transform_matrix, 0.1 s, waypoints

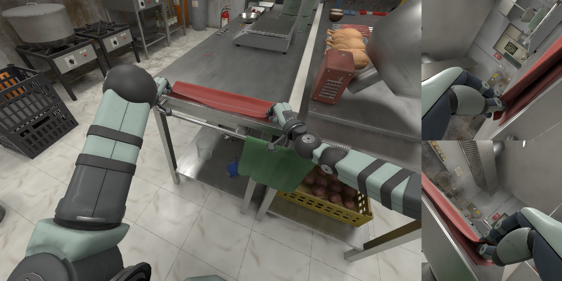R 686 66 886, 62 46 -64, 51 39 77, 0, tips 13 30 104, 18 40 105, 4 37 105, -11 38 102. L 666 482 885, 73 13 -67, -66 -11 -74, 0, tips 14 -34 106, 19 -43 106, 4 -40 107, -10 -38 102. Camera 127 35 1298, 62 29 -73, 43 -90 0
right matrix: -0.605 0.505 0.615 0.686 0.796 0.391 0.462 0.066 -0.007 0.769 -0.639 0.886; gripper: 0.000; thumb: 0.013 0.030 0.104; index: 0.018 0.040 0.105; middle: 0.004 0.037 0.105; ring: -0.011 0.038 0.102
left matrix: 0.176 -0.665 0.726 0.666 -0.984 -0.114 0.135 0.482 -0.007 -0.738 -0.674 0.885; gripper: 0.000; thumb: 0.014 -0.034 0.106; index: 0.019 -0.043 0.106; middle: 0.004 -0.040 0.107; ring: -0.010 -0.038 0.102

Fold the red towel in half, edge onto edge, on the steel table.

right matrix: -0.607 0.505 0.614 0.687 0.794 0.393 0.463 0.068 -0.007 0.769 -0.639 0.879; thumb: 0.014 0.040 0.101; index: 0.017 0.033 0.102; middle: 0.004 0.035 0.104; ring: -0.011 0.039 0.102
left matrix: 0.182 -0.666 0.723 0.667 -0.983 -0.122 0.134 0.482 -0.001 -0.736 -0.677 0.878; thumb: 0.015 -0.060 0.095; index: 0.016 -0.027 0.099; middle: 0.004 -0.033 0.102; ring: -0.010 -0.039 0.102
